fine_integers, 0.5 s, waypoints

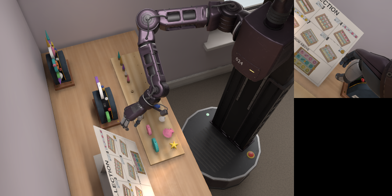R 563 -158 153, 22 2 -97, 94 -26 21, 26, tips 13 20 104, 19 59 105, 6 59 105, -9 34 55, -18 33 50. Base. Camera 863 303 1215, -34 -42 -84, -77 64 0
56340,-15802,15277,23843,18281,2846,2595,1265,2012,10445,1941,5860,10501,567,5874,10507,-863,3366,5550,-1816,3280,5036,0,0,0

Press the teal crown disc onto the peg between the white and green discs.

51501,-7658,12128,26431,19184,4800,2650,1278,2020,10446,1938,5897,10504,567,5909,10506,-866,3357,5550,-1794,3283,5042,3,-3,2
